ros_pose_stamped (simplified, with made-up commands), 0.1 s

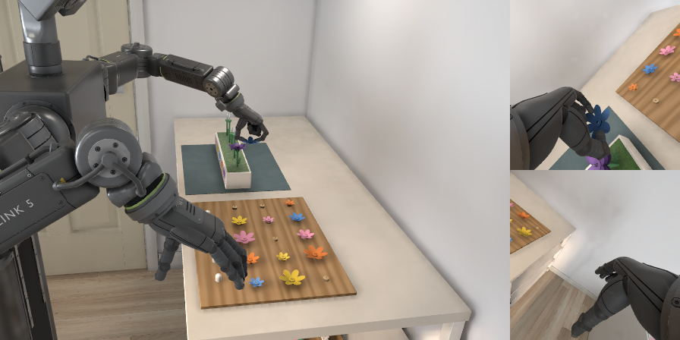R 360 -440 286, 0 0 -100, 100 0 0, 81, tips 13 -10 103, 18 89 104, 3 90 105, -11 90 102, -24 88 86. L 490 339 159, 0 0 -100, -100 4 0, 21, tips 14 -16 91, 14 -61 92, 5 -37 56, -8 -34 50, -18 -34 45. Base. Camera 376 -924 661, 9 90 -42, 100 -8 4
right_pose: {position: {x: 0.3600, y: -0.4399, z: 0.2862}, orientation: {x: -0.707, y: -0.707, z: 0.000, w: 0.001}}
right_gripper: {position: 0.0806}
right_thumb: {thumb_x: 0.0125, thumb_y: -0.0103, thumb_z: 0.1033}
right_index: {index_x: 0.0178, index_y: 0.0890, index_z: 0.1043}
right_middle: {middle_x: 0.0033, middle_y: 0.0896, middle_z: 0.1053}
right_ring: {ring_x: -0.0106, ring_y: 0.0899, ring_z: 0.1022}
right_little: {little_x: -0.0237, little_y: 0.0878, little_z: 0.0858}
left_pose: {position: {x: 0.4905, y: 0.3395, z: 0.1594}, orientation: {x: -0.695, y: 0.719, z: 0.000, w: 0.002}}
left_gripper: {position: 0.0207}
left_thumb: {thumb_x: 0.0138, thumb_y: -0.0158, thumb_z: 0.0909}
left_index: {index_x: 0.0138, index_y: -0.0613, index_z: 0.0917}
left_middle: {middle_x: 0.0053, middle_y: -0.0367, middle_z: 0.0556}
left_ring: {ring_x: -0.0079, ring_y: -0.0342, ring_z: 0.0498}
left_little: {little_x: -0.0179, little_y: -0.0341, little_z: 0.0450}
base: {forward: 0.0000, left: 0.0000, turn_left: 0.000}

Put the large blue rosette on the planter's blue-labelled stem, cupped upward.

left_pose: {position: {x: 0.4735, y: 0.4031, z: 0.1839}, orientation: {x: -0.716, y: 0.698, z: 0.002, w: 0.001}}
left_gripper: {position: 0.0058}
left_thumb: {thumb_x: 0.0137, thumb_y: -0.0196, thumb_z: 0.0897}
left_index: {index_x: 0.0146, index_y: -0.0564, index_z: 0.0901}
left_middle: {middle_x: 0.0052, middle_y: -0.0367, middle_z: 0.0563}
left_ring: {ring_x: -0.0080, ring_y: -0.0338, ring_z: 0.0506}
left_little: {little_x: -0.0178, little_y: -0.0341, little_z: 0.0449}
